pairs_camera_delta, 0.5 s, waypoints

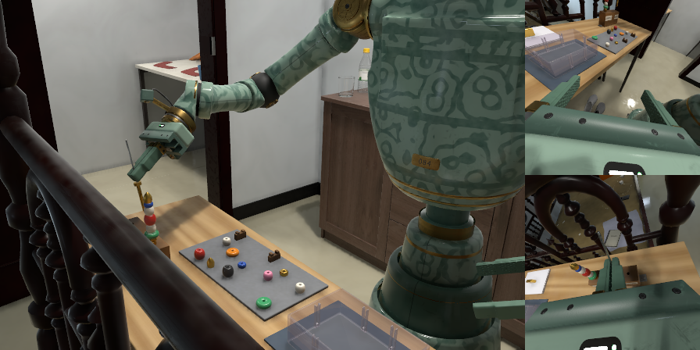R -245 -2 905, -52 76 -39, -68 -10 72, 2. L 338 173 710, -84 21 50, 43 -32 85, 110. Base. Camera 497, -1 -93 -36

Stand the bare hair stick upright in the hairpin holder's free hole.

R: position x=-15 y=+15 z=+5 rotation rx=+2.4 ry=-11.2 rz=+6.4 grip=-1 | L: position x=+0 y=+0 z=+0 | base forward=+0 left=+0 turn_left=+0.0
